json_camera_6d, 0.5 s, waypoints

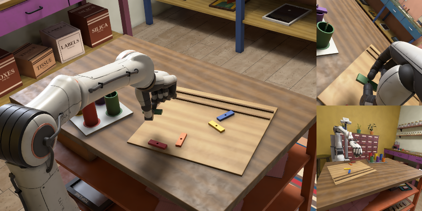R -13 22 1387, 13 78 61, 28 -62 73, 4, tips 24 48 154, 26 81 157, 9 64 89, -14 60 80, -31 59 72. Base. Camera 902, -10 -81 -57
{"arm": {"position": [-0.013, 0.022, 1.387], "rotation": [-0.952, -0.075, 0.295, 0.276, -0.621, 0.733], "gripper": 0.004, "thumb": [0.024, 0.048, 0.154], "index": [0.026, 0.081, 0.157], "middle": [0.009, 0.064, 0.089], "ring": [-0.014, 0.060, 0.080], "little": [-0.031, 0.059, 0.072]}, "base": [0.000, 0.000, 0.000]}

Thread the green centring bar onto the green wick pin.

{"arm": {"position": [-0.074, -0.025, 1.428], "rotation": [-0.991, 0.130, -0.016, -0.094, -0.616, 0.782], "gripper": 0.000, "thumb": [0.026, 0.056, 0.151], "index": [0.027, 0.073, 0.153], "middle": [0.009, 0.064, 0.089], "ring": [-0.014, 0.059, 0.080], "little": [-0.031, 0.059, 0.073]}, "base": [0.000, 0.000, 0.000]}
